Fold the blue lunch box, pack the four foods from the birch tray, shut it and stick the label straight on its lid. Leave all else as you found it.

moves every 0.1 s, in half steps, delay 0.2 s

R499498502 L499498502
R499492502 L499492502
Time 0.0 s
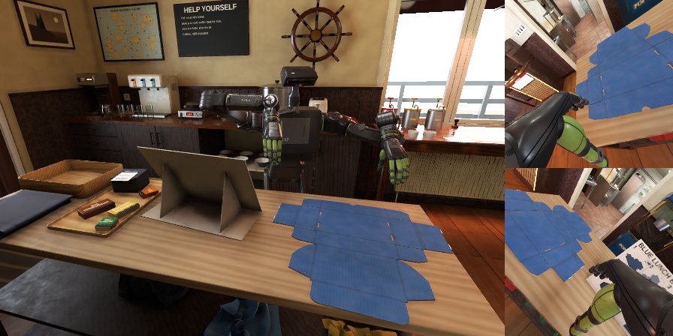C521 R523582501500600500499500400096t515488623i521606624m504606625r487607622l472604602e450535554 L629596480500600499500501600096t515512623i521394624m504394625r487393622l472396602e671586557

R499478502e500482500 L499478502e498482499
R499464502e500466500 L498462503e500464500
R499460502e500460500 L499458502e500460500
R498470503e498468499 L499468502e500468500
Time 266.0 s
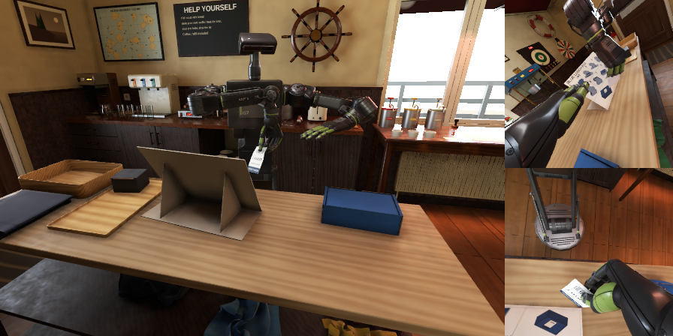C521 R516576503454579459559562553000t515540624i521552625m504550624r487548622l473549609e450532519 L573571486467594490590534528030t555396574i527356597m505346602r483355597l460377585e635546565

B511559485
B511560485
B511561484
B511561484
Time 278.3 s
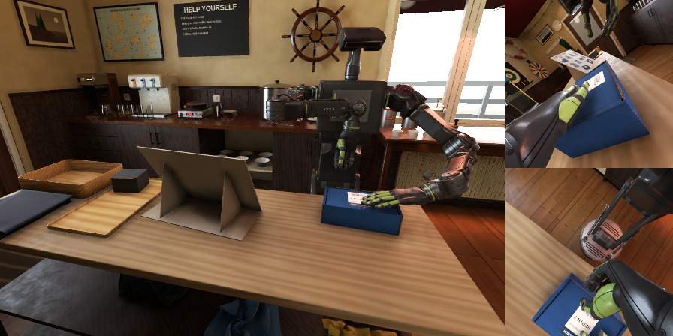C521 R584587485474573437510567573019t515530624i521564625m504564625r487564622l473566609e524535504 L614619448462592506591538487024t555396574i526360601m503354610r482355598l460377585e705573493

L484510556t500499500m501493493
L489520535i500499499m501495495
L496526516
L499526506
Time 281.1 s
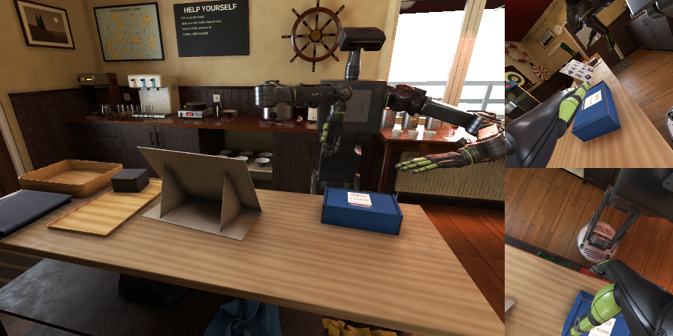C521 R571574503459573445529567568096t515487623i521605624m504606625r487607622l472603603e513524512 L646593455463593506592538486028t556396574i526359600m504347602r482355598l461380588e729555506

hold
hold
hold
hold
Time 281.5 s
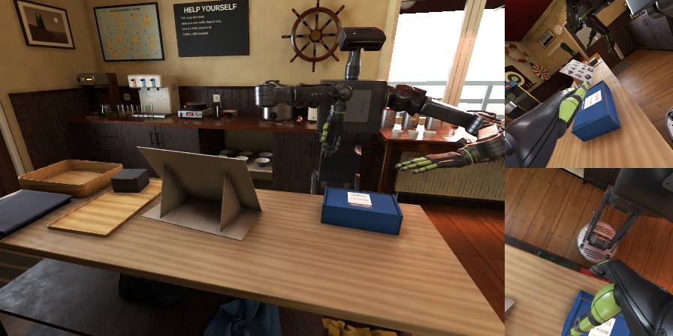C521 R571574503459573445529567568096t515487623i521605624m504606625r487607622l472603603e513524512 L646593455463593506592538486028t556396574i526359600m504347602r482355598l461380588e729555506

hold
hold
hold
hold
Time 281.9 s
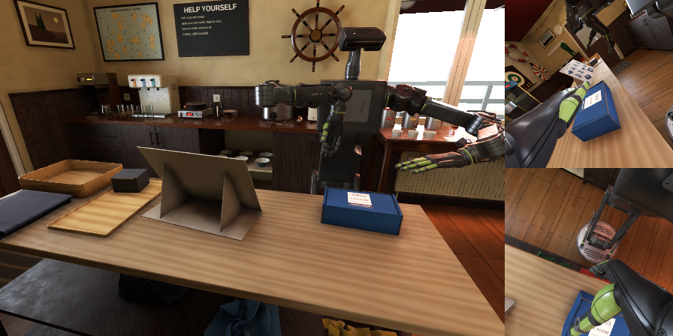C521 R571574503459573445529567568096t515487623i521605624m504606625r487607622l472603603e513524512 L646593455463593506592538486028t556396574i526359600m504347602r482355598l461380588e729555506

done
